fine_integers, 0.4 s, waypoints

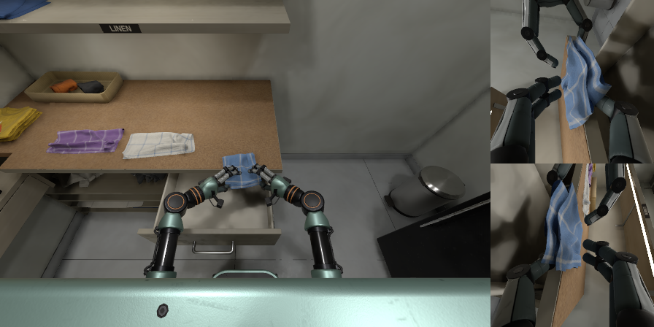R 495 -36 822, 62 74 -24, 16 18 97, 31, tips 0 -24 146, 12 24 147, -12 24 146. L 488 39 821, 61 -75 -24, -16 19 -97, 31, tips 0 24 145, 12 -24 147, -12 -24 147. Base. Head 0 55. Camera 124 0 1425, 57 0 -82, 0 -100 0
49540,-3567,82187,7538,20549,16122,3076,0,-2410,14557,1152,2389,14673,-1151,2363,14648,48797,3910,82086,-7382,20743,-16187,3119,0,2426,14548,1151,-2416,14679,-1152,-2389,14665,0,0,0,-5,9590

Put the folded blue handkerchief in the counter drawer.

49422,-3677,81638,7546,20543,16124,1598,0,-1611,14557,1151,1602,14674,-1151,1576,14648,48678,4121,81490,-7405,20758,-16182,1640,0,1627,14548,1152,-1628,14679,-1151,-1601,14665,9,-14,1,-5,9564
